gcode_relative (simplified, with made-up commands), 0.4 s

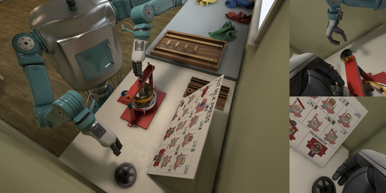R 594 -216 932, 0 0 -100, 98 18 0, 33, tips 15 23 125, 21 71 125, 4 71 125. L 450 58 1030, 0 0 -100, -66 75 0, 20, tips 15 -29 124, 21 -64 125, 4 -65 125. Base. Camera 857 -245 1482, -50 39 -78, 67 74 -6

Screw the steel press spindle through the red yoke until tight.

T1 G91 G1 X0.0 Y0.0 Z0.0 A0.0 B0.0 C0.0 S33.2
T2 G91 G1 X-2.1 Y-3.8 Z-0.1 A0.0 B0.0 C0.0 S5.5
